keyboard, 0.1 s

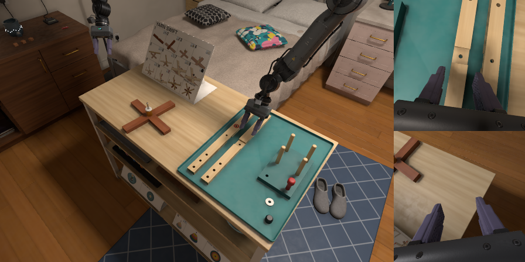R -480 640 1139, -3 79 -61, -100 0 5, 56. L 218 757 708, -33 86 -38, -76 0 65, 49. Base. Camera 825, 0 74 68, 100 0 0

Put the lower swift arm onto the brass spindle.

L> a2 f10 s2
